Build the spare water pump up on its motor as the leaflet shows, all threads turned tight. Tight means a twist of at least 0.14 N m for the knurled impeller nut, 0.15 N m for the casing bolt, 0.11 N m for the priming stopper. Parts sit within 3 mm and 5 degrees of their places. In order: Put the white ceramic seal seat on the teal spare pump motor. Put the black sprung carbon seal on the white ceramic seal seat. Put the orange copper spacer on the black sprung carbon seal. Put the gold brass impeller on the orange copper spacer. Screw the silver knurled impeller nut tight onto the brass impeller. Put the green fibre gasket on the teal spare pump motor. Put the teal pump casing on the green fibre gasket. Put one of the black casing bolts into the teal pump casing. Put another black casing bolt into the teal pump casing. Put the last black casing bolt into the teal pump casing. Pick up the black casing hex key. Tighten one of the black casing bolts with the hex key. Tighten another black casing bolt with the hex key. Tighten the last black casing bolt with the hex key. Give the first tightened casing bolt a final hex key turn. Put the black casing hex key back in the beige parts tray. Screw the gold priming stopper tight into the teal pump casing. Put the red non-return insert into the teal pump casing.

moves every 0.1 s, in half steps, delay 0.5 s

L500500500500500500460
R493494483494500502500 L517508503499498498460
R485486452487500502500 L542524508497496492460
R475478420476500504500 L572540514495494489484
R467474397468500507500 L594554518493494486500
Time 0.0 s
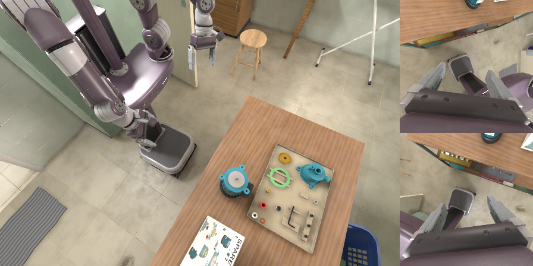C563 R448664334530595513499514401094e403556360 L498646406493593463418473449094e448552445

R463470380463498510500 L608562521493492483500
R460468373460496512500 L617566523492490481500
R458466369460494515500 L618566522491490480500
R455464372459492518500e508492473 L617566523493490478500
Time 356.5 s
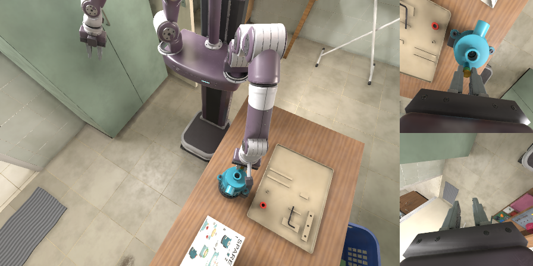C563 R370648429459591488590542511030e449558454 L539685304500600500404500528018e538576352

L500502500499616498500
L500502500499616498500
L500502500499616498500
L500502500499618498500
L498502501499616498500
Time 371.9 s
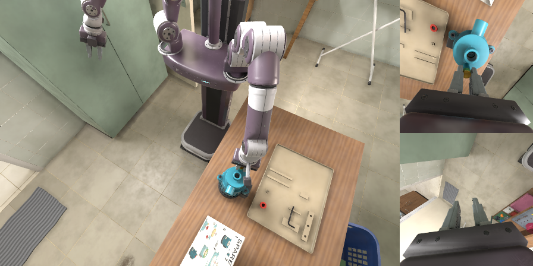C563 R370648428459591488590542511030e449558454 L539686304500600500414500550018e538578352

L500498500499614498500
L500498500498616497500
L500498500498616497500
L498498501499618498500
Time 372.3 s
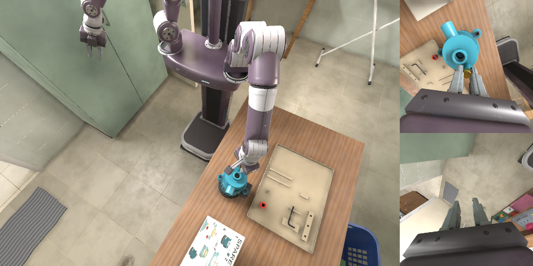C563 R370648428459591488590542511030e449558454 L539686304499600500491499600018e538578352

L498498501499616498500
L498498501499616498500
L498498501499616498500
L498498501499616498500
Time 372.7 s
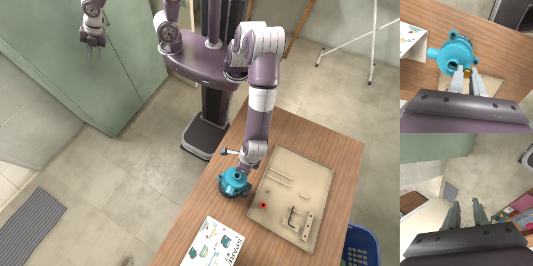C563 R370648429459591488590542511030e449558454 L539686304500600500559500581018e538578352

L499498503499614498500
L499498503499614498500
L499498503499616498500
L499498503499616498500
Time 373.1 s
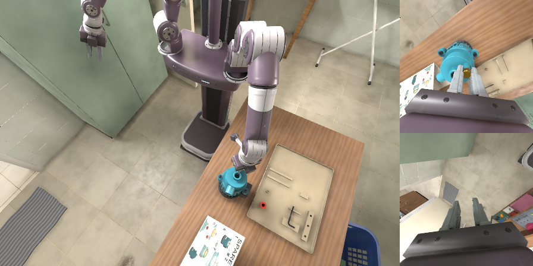C563 R370648429459591488590542511030e449558454 L539686304500600500600500509018e538578352

L499498503498616497500
L499498503498614497500
L499498503499616498500
L499498503499616498500
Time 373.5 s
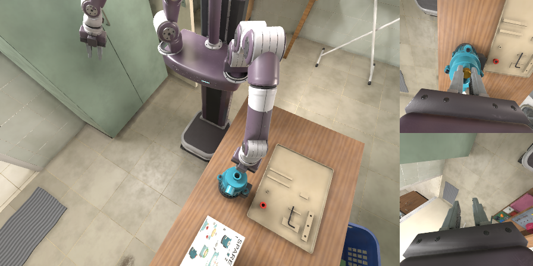C563 R370648428459591488590542511030e449558454 L539686304499600501566501425018e538578352

L499498503499618498500
L499498503499616498500
L499498503497614499500
L499500503499616498500
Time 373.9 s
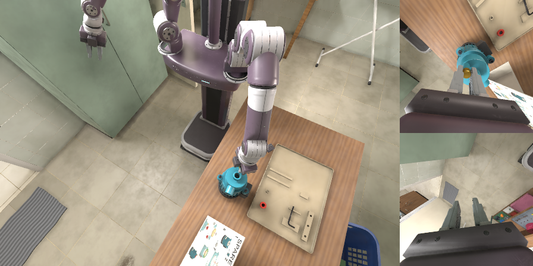C563 R370648428459591488590542511030e449558454 L539686304500600501499501400018e538578352

L499498503499592498500
L499498503500546500500
L499498503500514500500
hold
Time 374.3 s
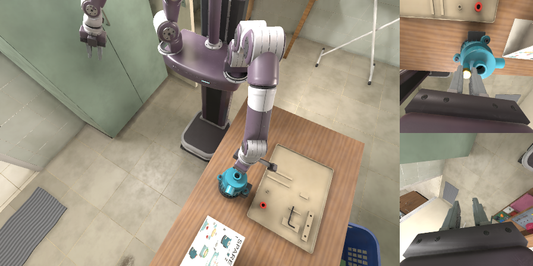C563 R370648428459591488590542511030e449558454 L539686304500600500418500442018e538578352

hold
L499498503500498500510
L499498503500500500509
hold
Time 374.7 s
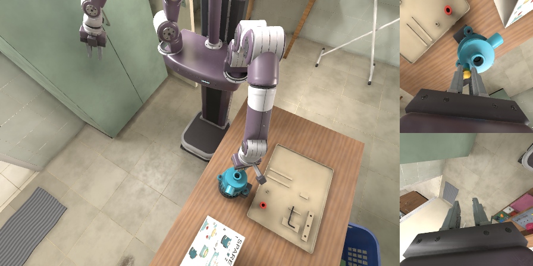C563 R370648428459591488590542511030e449558454 L539686304500600500402500480018e538578352

hold
L501498502498476501500
L501498502498434501500
L501498502500402500500
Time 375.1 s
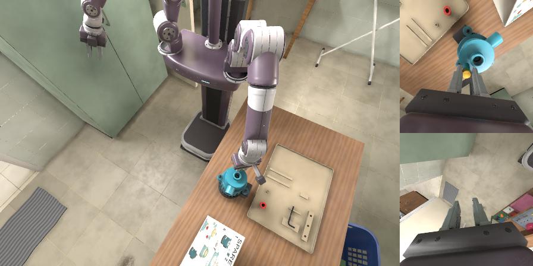C563 R370648429459591488590542511030e449558454 L539686304500600500402500481028e538578352

L500498500500392500500
L498498501501392502500
Re500500500 L498498501499392503500e501496494
L501498502498392501500
